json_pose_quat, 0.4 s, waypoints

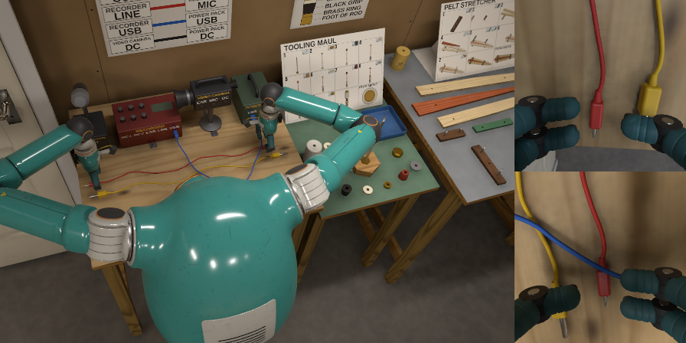R 402 -290 34, -1 0 -100, 100 -4 -1, 28, tips 0 -23 130, 12 22 130, -12 22 131. L 406 272 32, -3 0 -100, -100 -4 3, 29, tips 0 23 129, 12 -22 131, -12 -22 131. Base. Camera -506 159 1300, 52 -25 -82, -32 -94 8
{"right": {"position": [0.402, -0.290, 0.034], "rotation": [0.002, -0.720, -0.694, 0.003], "gripper": 0.028, "thumb": [0.000, -0.023, 0.130], "index": [0.012, 0.022, 0.130], "middle": [-0.012, 0.022, 0.131]}, "left": {"position": [0.406, 0.272, 0.032], "rotation": [0.008, 0.719, -0.694, -0.011], "gripper": 0.029, "thumb": [0.000, 0.023, 0.129], "index": [0.012, -0.022, 0.131], "middle": [-0.012, -0.022, 0.131]}, "base": [0.000, 0.000, 0.000]}

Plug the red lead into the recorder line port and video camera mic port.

{"right": {"position": [0.406, -0.298, 0.025], "rotation": [0.003, -0.790, -0.613, 0.003], "middle": [-0.012, 0.022, 0.130]}, "left": {"position": [0.413, 0.274, 0.013], "rotation": [0.048, 0.703, -0.708, -0.049], "gripper": 0.028}}
